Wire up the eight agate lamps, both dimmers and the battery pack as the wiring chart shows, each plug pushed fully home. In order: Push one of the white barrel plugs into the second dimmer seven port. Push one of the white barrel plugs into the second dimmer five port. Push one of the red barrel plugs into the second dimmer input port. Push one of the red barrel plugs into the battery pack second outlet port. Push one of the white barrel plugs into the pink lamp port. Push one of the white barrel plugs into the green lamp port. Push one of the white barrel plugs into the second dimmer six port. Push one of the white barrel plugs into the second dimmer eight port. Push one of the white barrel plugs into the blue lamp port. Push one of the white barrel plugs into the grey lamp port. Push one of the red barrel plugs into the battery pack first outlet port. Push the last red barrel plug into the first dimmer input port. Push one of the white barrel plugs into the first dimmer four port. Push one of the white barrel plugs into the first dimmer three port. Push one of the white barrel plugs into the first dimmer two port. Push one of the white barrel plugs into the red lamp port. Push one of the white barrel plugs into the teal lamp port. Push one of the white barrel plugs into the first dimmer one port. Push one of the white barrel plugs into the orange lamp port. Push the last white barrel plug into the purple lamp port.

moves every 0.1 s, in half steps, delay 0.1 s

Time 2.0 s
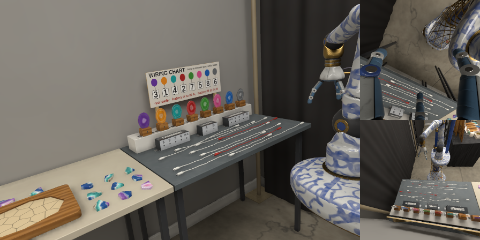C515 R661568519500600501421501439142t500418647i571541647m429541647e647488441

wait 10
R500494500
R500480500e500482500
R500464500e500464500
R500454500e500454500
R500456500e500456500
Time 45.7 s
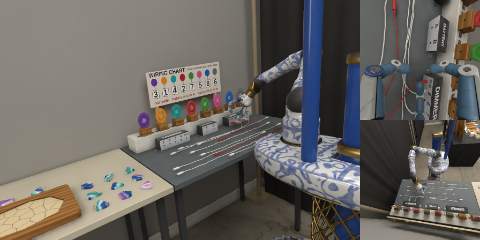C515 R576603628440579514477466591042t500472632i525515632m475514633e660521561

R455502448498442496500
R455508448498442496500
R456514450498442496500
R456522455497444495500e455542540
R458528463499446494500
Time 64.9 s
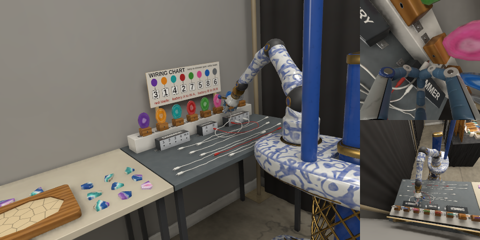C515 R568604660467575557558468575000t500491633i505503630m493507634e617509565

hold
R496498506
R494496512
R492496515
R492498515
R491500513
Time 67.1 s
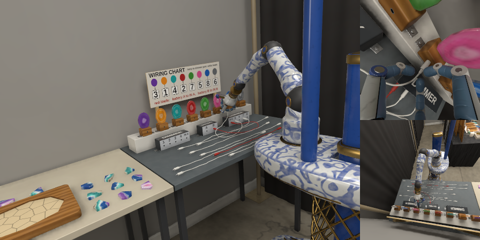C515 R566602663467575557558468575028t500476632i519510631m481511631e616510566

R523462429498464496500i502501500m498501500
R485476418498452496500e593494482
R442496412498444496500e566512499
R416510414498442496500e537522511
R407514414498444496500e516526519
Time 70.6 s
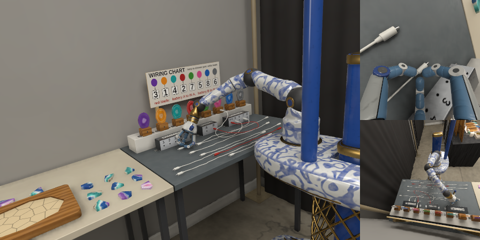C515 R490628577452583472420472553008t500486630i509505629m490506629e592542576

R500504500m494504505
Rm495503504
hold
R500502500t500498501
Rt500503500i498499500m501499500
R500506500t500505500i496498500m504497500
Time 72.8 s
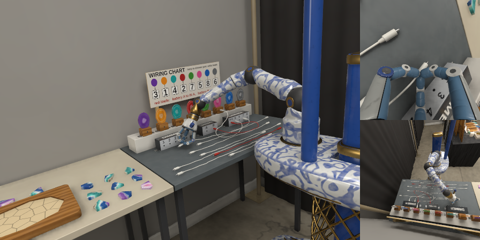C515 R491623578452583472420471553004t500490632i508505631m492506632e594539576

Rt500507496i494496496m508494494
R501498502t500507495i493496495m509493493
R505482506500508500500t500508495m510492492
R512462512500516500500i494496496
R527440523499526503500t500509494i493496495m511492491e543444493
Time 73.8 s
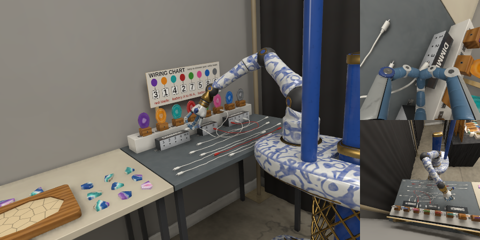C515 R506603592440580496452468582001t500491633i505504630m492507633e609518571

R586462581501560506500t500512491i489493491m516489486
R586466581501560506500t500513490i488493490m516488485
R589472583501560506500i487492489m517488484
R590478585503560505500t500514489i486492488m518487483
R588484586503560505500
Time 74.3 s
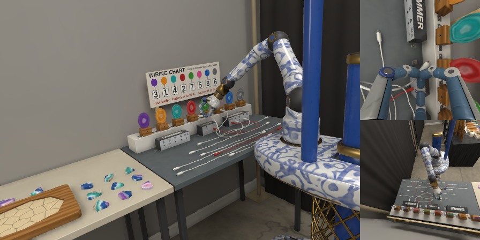C515 R529594615442576530504466594001t500492633i505504630m492507633e619501558

R581492585502560504500t500515488i485491487m519487481
R565510584502558504500
R541526580502550504500t500516487i484490485m520486479
R515538568504538503500
R498544552503528501500t500517486i483490484m521485478
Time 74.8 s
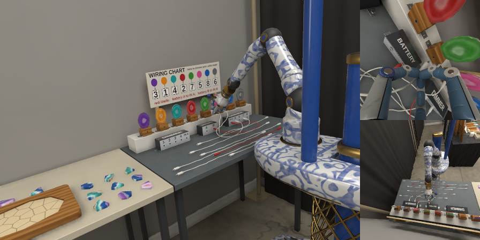C515 R546596637459573554550468581000t500492633i505504630m492507634e609496552

R489538532502518499500
R491526518502510499500t500518485i482489482m522485476
R495514507
Rt500517486i483489484m522485478
Rt500514489i486491488m518487482
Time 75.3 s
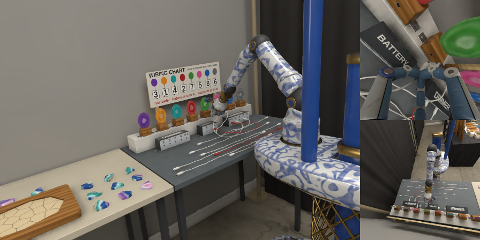C515 R545603644465573559559468574000t500492633i505504630m492507634e597502555

R497502499
hold
hold
R496500500
R492500502
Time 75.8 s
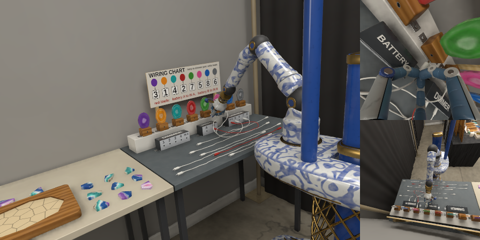C515 R545603644465573560559467574000t500492633i505503630m492507634e596502555

R490502503
R491502504
R493500508
R492498511
R490500511
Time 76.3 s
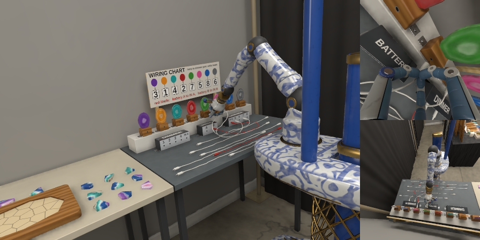C515 R543604646465573559559467574000t500492633i505503630m492507634e594504556

R490500511
R492500511
R492498511t500516488i485491487m520487481
R491498513t500517486i483490484m522486478
R491500513t500519484i481489481m523485475
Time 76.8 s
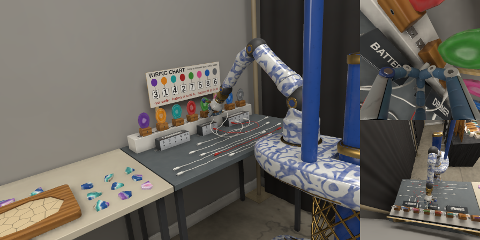C515 R541604648466573559559467574000t500491633i505503630m492506634e593505557

R491500513t500520483i481488480m524484473
R490498516
hold
hold
hold
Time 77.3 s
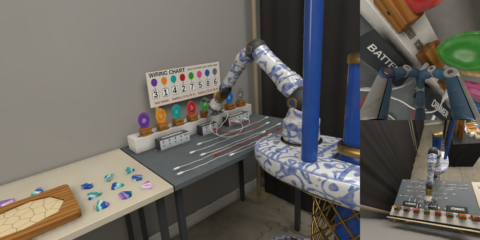C515 R540604649466573559559468574000t500491633i504503630m492506634e592506557

hold
R495500504t500519484i482489481m524485474
R496500502t500511489i490493488m516489482
R500500496t500495496i506503498m499500494
R506498488t500482500i519510503m485507499
R514486478t500479502i520512504m482509500
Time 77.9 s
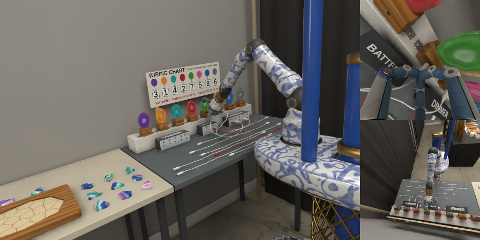C515 R540604649465573560559467574001t500491631i505503629m492506632e592506557

R522472467500504500500i515509504m484508503
R534464455497518499500t500495500i507504501m493504501
R549462445496534500500i502501500
R571472454494548501500
R592490475493554499500
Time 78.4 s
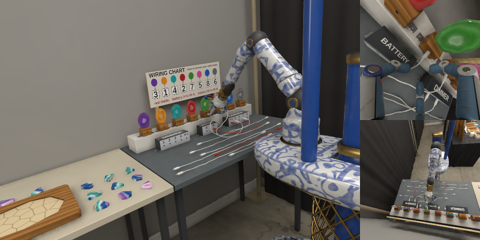C515 R548597639472573562567468567042t500471633i525514633m475515633e590497545

R607504492493558499500m501500500
R615512500493560499500
R619516502493560499500
R620518504495558498500
R620518504495560498500
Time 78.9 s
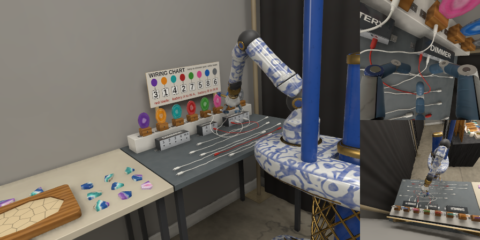C515 R576599636503578563592473528041t500471633i525514633m475515633e577497535

R622516503493560499500e459546520
R620516504492558497500e469548533
R622520505492558497500
R612526506493556499500
R597532504495552498500
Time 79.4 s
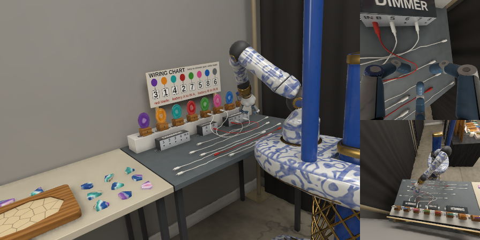C515 R608604636533582548594473481041t500471633i525514633m475515633e569508541

R572536503495540498500
R547538502497526499500
R525528501500512500500
R511516499500504500500
R502506499500502500500
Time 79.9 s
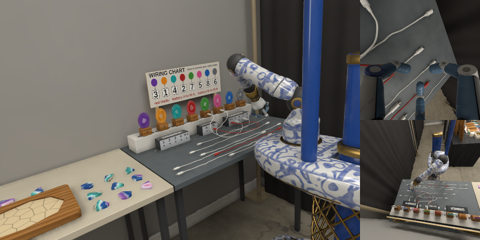C515 R626613637545583532584472453041t500471633i525514633m475515633e568520552

hold
hold
hold
R506508508t500506500i495497500m505497500
R511516517500498500500t500512500i490494500m509494500
R515526526500496500500t500508500i492495500m507495500
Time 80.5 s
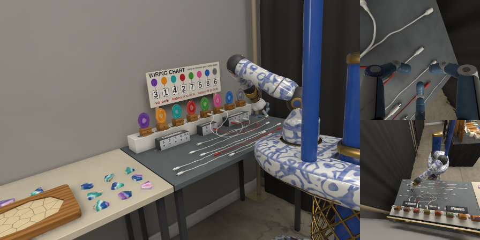C515 R626614637546583532584472453039t500473633i524514633m476514633e568522553

R517530530t500503497i494496496m506496496
R519534531500496500500t500498500i499499500m502499500
R518534529502496499500t500501501i498499501m503499501
R516532523
R510532515500498500500t500501500i498499500m501499500
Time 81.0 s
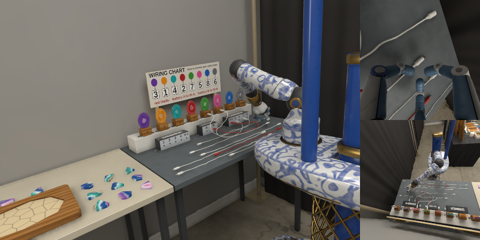C515 R631622645545583533585472455021t500480632i516509632m485509632e572529561

R507528510t500508495i489494492m511493492
R505526506t500502500i499500500m500499500
R502520504t500503499i496498498m504498498
R500512500t500498503i505503504m495503504
R500506500
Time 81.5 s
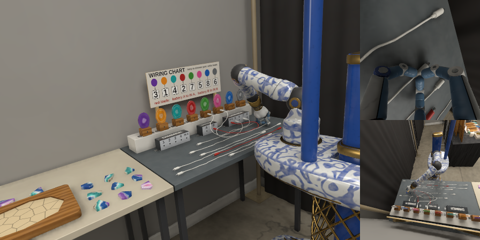C515 R633630648545583533585472456010t500485631i510506630m490506630e574534565

R502504499
Rt500498502
hold
Rt500502501i498498500m501499501
R502508499t500505500i496497500m504498500
R502510499i495497500m504497500
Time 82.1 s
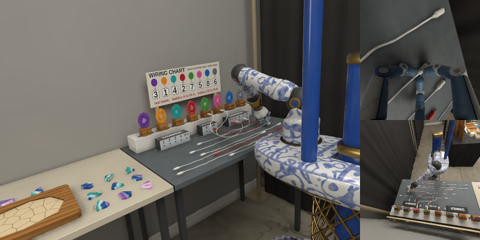C515 R633630648544583534585472456014t500485633i513508633m487508633e575534565

R502512499t500505500i495498500m504497500
R502514499t500499500i499500500m504497500
Rt500503498i494496496m505497496
hold
Rm504497496
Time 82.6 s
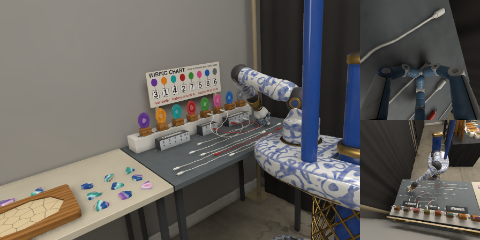C515 R632630648545583534585472455008t500489632i512507633m491506633e574534565

Ri496498498
R504506498
R504498498
R504490498t500503498i498499500m504496497
R501480497i499500501
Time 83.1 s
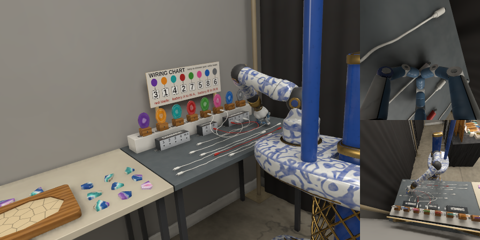C515 R633630648545583533585472456005t500489632i509505630m491506632e575534565

R496470497t500504497m504495496
R494466496i496498498m506496496
R494478496t500505497i495497497m506495495
R499492498i494497496m507495495
Rt500506496i494497496m508494494
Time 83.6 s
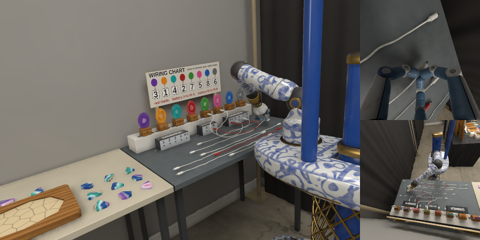C515 R632624647545583533585472456003t500490632i507504630m492506632e574530563

Rt500507496i495497497m508494494
Rm509493493
R497498499500498500500t500508495i494496496m510493492
R491484500502488499500i493496495m511492491
R481470498504474500500t500509494i492495494m512491490
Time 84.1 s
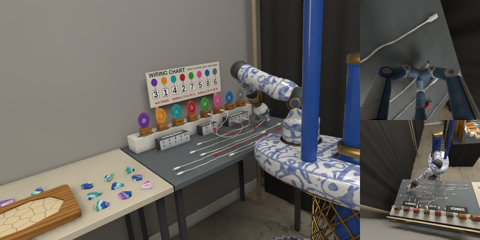C515 R631623647545583534586472457001t500491632i505503630m492506633e574530562

R470460497504458500500
R461456497506446499500t500510493i491495493m513490489
R454466496507442501500t500511492m514490488
R452478497507440501500i490494492m515490487
R450490498507440501500t500512491i489494491m515489486
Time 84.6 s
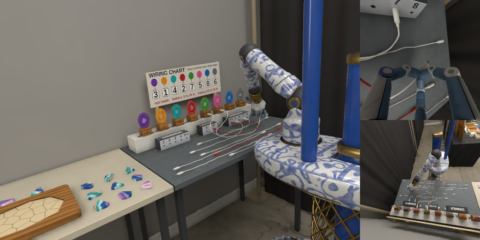C515 R621614647526580554596472495001t500491633i505503630m492506633e584510556

R446496499507438501500i488493490m516489485
R446500504507438501500t500513491
R452506510507438501500t500513490i487493489m517488484
R455520517505438502500
R458532527506438504500t500514489i486492487m518487482
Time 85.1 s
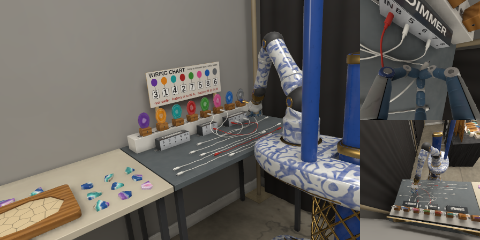C515 R607613648494576565584469544000t500491633i505503630m493506633e613501558

R466540536506444504500
R479544539506452504500t500515488i485491486m519487481
R491538531504466503500t500516488i484491486m520487480
R497524521502480504500t500516487i483490485m521486479
R500514509502490504500
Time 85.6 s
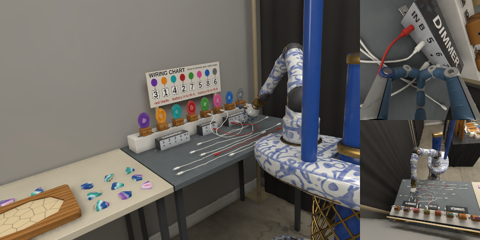C515 R600622657468573561560466572000t500492633i505503630m493506633e641516567

Rt500516487i483490484
R500502500t500514489i486492487m518487482
hold
hold
hold
R499502503497498499500
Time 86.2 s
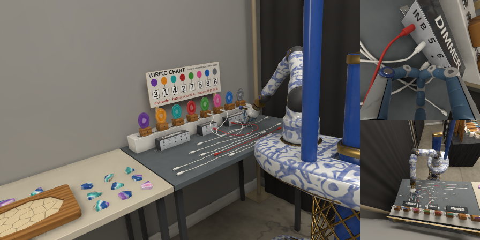C515 R600623657465572560559466574000t500491633i505503630m493506634e646520568

R497502508496498497500
R497502508496500497500
R495502509496500497500
R494502512
R491500513
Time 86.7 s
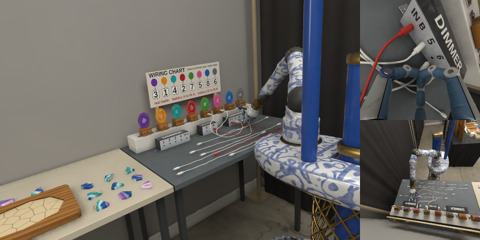C515 R599624659466574558557467575000t500491633i505503630m493506634e645521569

R490500511
R492500511
R493500512
R492498511t500515488i485491487m520487481
R490500511500500500500t500517486i483490484m521486478
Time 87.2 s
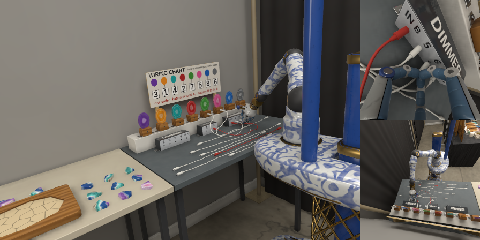C515 R597624662467574558557468575000t500491633i505503630m493506634e643523570

R488500512t500519485i481489482m523485475
R489500514t500519483i480488480m524484473
R489498514
hold
hold
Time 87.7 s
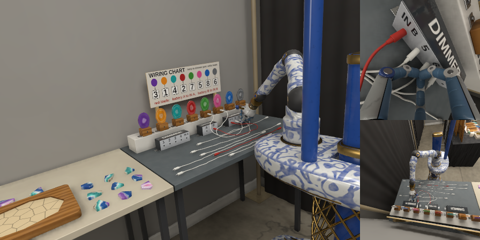C515 R596624663467575557558468575000t500491633i505503630m492506634e642524571

hold
R495500504t500519484i481489481m524484474
R498500501t500511490i489493489m516489483
R500500496t500494497i506503499m498499494
R506496488t500482500i519510503m485507499
R513484476500502500500t500479502i521512504m481509500
R518468469500506500500t500481502i515509503m482510502
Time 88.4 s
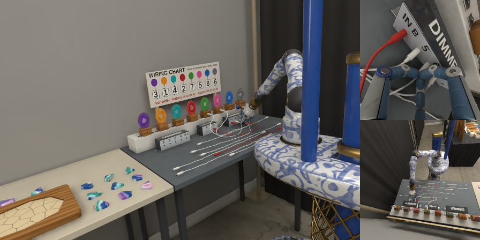C515 R596624662466574558557468575010t500485631i510506630m489507630e642523571

R520454468496526500500t500488500m489506501
R522446472493548499500t500499500m498501500
R527444482493558499500t500504500m502499500
R536450496496562500500
R545466511496562500500
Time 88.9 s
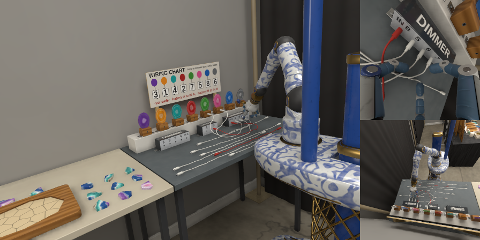C515 R602613655483576562576470557044t500469633i525515633m474515632e626505562

R549476523495562498500
R555484531493562499500
R558488537495562498500e404544513
R560490537495562498500
R558494537494562496500
